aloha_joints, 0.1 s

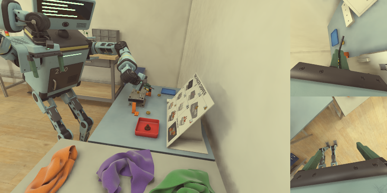R joints 11 135 34 115 133 -81 42, 408 -288 293, 0 0 -100, 0 -100 0, 110. L joints 127 7 -121 65 62 -101 36, 666 229 118, 31 80 -51, -18 -47 -86, 4. Torso joints 389. Base. Camera 1117 -662 531, -42 79 -45, 87 50 7
[2.212, 0.126, -2.115, 1.140, 1.080, -1.772, 0.625, 0.04, 0.195, 2.353, 0.602, 2.001, 2.316, -1.416, 0.729, 1.00, 0.389, 0.000, 0.000, 0.000]

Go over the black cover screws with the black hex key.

[2.205, 0.123, -2.115, 1.134, 1.077, -1.769, 0.626, 0.00, 0.195, 2.353, 0.602, 2.000, 2.316, -1.415, 0.728, 1.00, 0.389, 0.000, 0.000, 0.000]
